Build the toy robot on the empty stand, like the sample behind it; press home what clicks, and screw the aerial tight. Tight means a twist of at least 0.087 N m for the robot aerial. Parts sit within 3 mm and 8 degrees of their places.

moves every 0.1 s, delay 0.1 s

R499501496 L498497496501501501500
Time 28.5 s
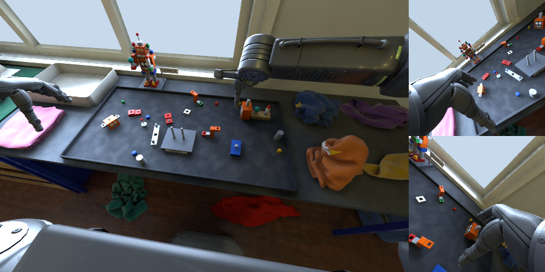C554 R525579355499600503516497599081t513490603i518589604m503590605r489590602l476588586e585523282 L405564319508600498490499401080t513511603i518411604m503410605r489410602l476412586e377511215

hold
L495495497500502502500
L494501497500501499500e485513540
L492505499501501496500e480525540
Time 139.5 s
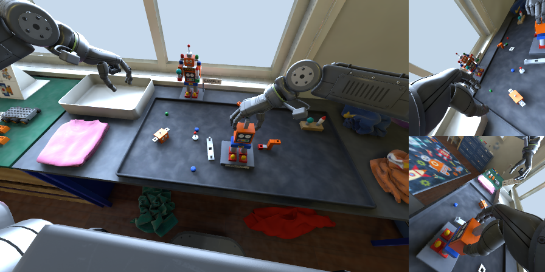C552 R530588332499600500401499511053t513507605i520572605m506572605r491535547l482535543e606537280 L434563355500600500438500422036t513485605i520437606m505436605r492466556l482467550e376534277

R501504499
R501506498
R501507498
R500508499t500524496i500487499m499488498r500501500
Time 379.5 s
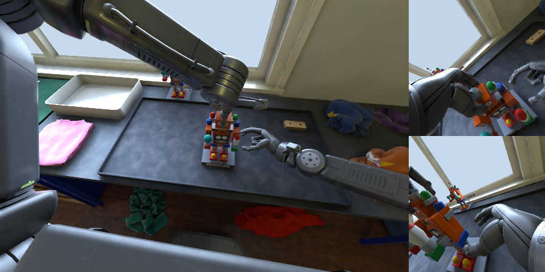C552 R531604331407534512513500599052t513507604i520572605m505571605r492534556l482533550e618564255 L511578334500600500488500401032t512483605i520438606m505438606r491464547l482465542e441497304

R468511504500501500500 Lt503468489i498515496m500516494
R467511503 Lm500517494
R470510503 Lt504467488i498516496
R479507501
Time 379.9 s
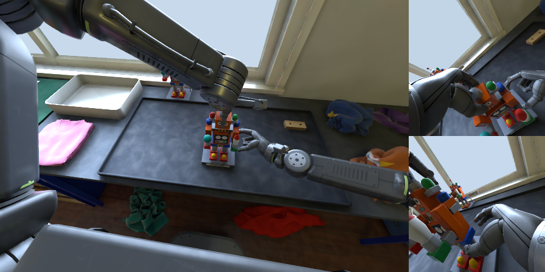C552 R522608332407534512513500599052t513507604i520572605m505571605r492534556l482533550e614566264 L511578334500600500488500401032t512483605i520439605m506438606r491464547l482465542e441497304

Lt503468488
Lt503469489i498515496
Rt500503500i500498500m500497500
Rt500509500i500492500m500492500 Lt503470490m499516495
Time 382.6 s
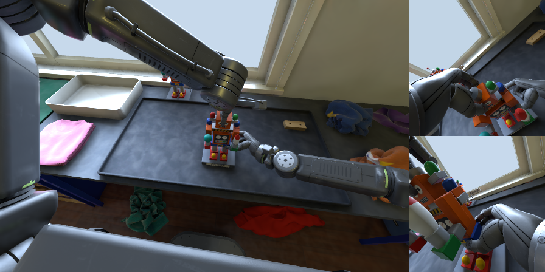C552 R518610333407534513514500599033t513517604i520562605m506562605r491535547l482535543e612567267 L511579334500600501488501401032t512483604i520438605m505438606r491464547l482465542e442498305

Li498515496
Lt503469489m499517494
hold
Lt503468488i499516496
L498506499t504467488m500517494
R499501500 L498507499t504466487m500518494
L498508499i498517496
L499509499
L499510500
R499502501 L499511500t503467489m499517494
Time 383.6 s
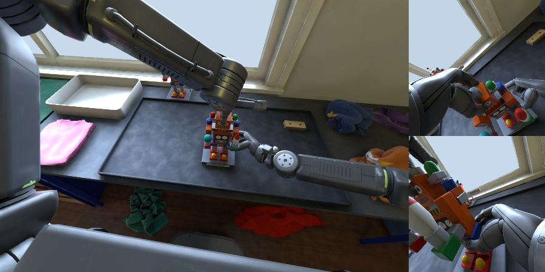C552 R518610334407534513514500599033t513517604i520562605m506562605r491535547l482535543e612567267 L511579334500600501488501401032t512483604i520439605m505438605r491464547l482465542e442498305

hold
Rt500516497i499493499m499492498r500501500
Rt500518495i499492498m499491497 Lt503469489i498516496
hold
Rt500518496
Lt504466488i498517495
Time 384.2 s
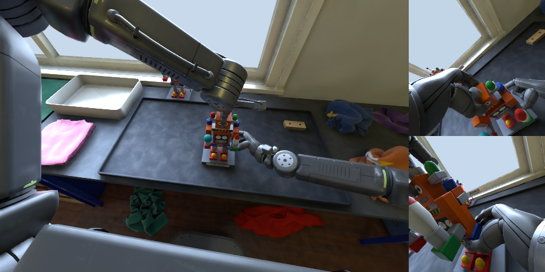C552 R518610334407534513513500599033t513516604i520562605m505562605r491536547l482535543e612568268 L511579335500600501488501401032t512483604i520439605m505439605r491464547l482465542e442499306

R499500500 L498508499t504464486i498518495m500518493
L499505499
R499499499t499514497i500495499m500494498 L499501499500500500500t503471491i499514497m500514496
R499498499t500505500i500498500m500498500 Lt501490498i500505499m499505499
R500497498t500499500i500501500m500501500 L499501499t500501500i500499500m499500500
Rt500499500i500501500m500501500 Lt500501500m499499500
Rt500498500i500502500m500502500 Lt500501500i499498500m500498500
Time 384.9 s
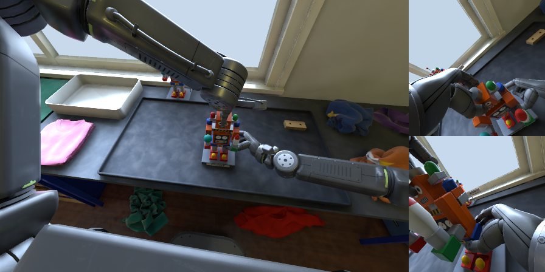C552 R518610333407534513514500599036t513515605i520563605m505563605r491536547l482535543e612567267 L511579334500600500488500401035t512485604i520438605m505438605r491464547l482465542e442498305

R499498499t500498500i500502500m500502500 Lt500501500i500498500m500498500
Rt500494500i500506500m500505500r500499501l500500501 L499499498t500503500i500496500m500496500
Rt500493500i500509500m500507500 L499492499t500508500i500492500m500492500r500500503l501502502
R500499499i500507500r500498505l501498504 L495485500500501500500t500506500i500494500m500494500r500501503l500501504
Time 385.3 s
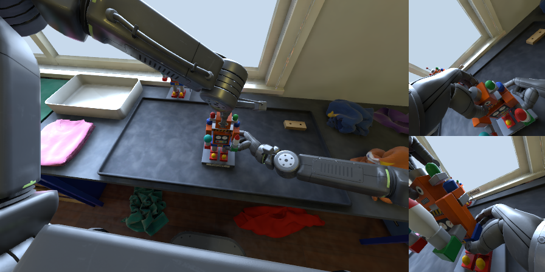C552 R518609333407534513514500599044t513511605i520568605m505567605r491535547l481535543e613566267 L511579334500600500488500401040t512488604i520435605m505434605r491464547l482465542e441498304

R506497498i500503500r500499504l501498505 L481476504500504500500r500502506l500501503e474491489
R514494497i500499500 L463471509500507500500r500501504l500501505
R525490496i500499500r500500502 L443470514500511500500t501500500r500500503
R532487495l500500501 L427472517500515500500r500500502
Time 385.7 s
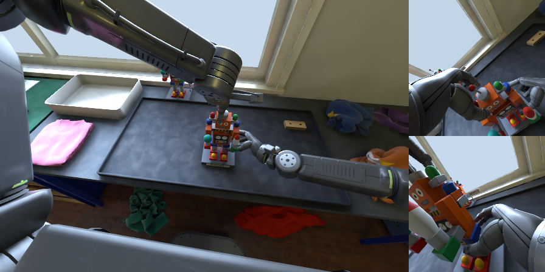C552 R520608332407534513514500599052t513507605i520572605m505572605r491534552l482533548e614565263 L505572336500600500484500401050t512493604i520430605m505429605r492466553l482467547e429496301

R532487495r500500502l500500501 L418475520500517500500e401530475
R528489495l500500501 L413479522500518500500r500500502l501500501e402543471
R519493497r500500502l500500501 L412483522501518500500e409556469
L410486523501518500500r500500501
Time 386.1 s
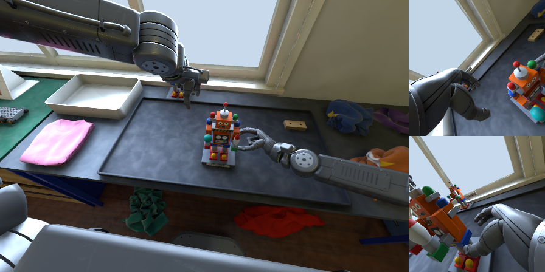C552 R530604331407534513514500599052t513507605i520572605m505572605r491534554l482533549e619564255 L481564342500600500467500406050t513492604i520430605m505429605r492466555l482468549e400506293

R504498499l501500501 L409489523501518501500
R501498499r500500501 L410492523500518501500
R503491499500499498500t500505500i500497500m500497500 L416497520500517501500
R508484500500498495500t500501500i500499500m500499500 L426501518500515501500
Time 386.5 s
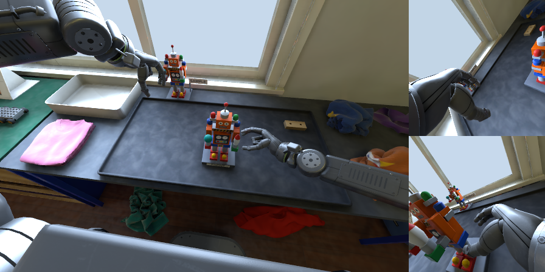C552 R532604331407534513514500599052t513507605i520572605m505572605r491534555l482533550e620563254 L454561350501600500449500414050t513492604i520430605m505429605r492466555l482468550e381523282

R517474500499495490500t500506500i500497500m500497500 L444505513501512501500
R525467500499493485500t500499500i500501500m500501500 L462507509501508501500e492511490
R532462500499491481500 L477508505501505501500e495506493
R540459501499490476500i500501500 L487506502
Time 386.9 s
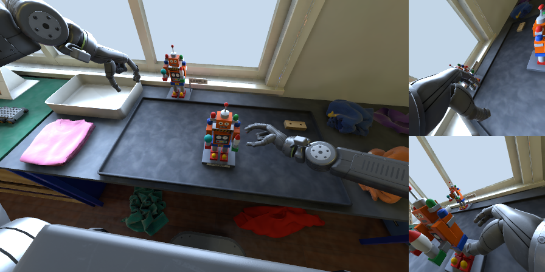C552 R537597331411544508508500600047t513510605i520570605m505570605r491534555l482533550e622548254 L437562355501600500439500421050t513492604i520430605m505429605r492466555l482468550e377529277

R547456501500489473500e497428485 L493504501
R553453501500488469500e497442478 L496502500
R561449501502486463500e500462472
R569447500504484457500e503483473
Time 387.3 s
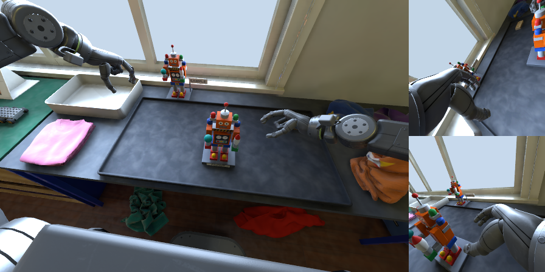C552 R551584331426567498496499600050t513508605i520571605m505571605r491534555l482533550e621529248 L434564355500600500438500422050t513492604i520430605m505429605r492466555l482468550e377530277

R576446500506483453500e504497479
R578449500508483453500e504505486
R573457500509484456500e504509491
R563467499509486462500e503508494
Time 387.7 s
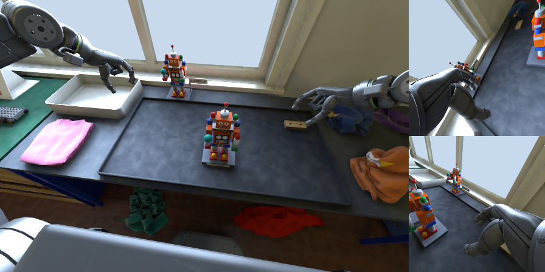C552 R574569331465593493477499597050t513508605i520571605m505571605r491534555l482533550e623529241 L434564355500600500438500422050t513492604i520430605m505429605r492466555l482468550e377530277

R548480498508489471500
R534491498506492479500
R521497499504495487500
R512500499
